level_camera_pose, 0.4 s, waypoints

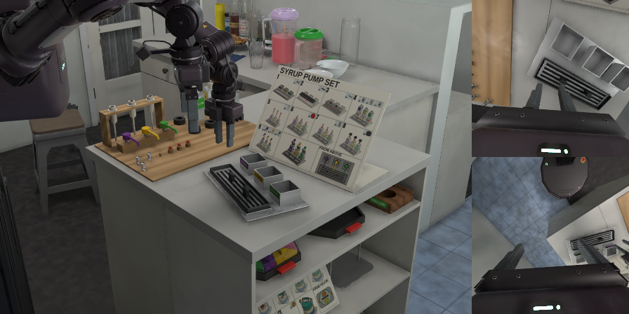R -106 435 1119, 0 100 0, -21 0 98, 110. L -43 655 1485, 0 100 0, 75 0 -67, 32. Base. Camera 783, -1 43 90, 100 1 0
R473609530500600500479500598110 L489664621500600500575500433032 B500500500

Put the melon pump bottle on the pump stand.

R473608530500600500479500598110 L486658628500600500506500400032
